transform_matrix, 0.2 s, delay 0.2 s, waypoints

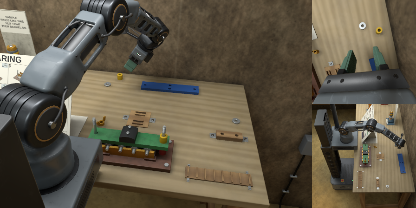R 630 -96 973, 6 53 -84, 99 -11 0, 46. Base. Camera -349 -308 1522, 80 9 -60, 13 -99 3
matrix: 0.096 0.994 0.059 0.630 0.839 -0.112 0.533 -0.096 0.536 -0.002 -0.844 0.973; gripper: 0.046
base: 0.000 0.000 0.000

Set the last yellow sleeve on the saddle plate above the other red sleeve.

matrix: 0.295 0.926 0.237 0.678 0.734 -0.378 0.564 -0.047 0.611 0.007 -0.791 0.935
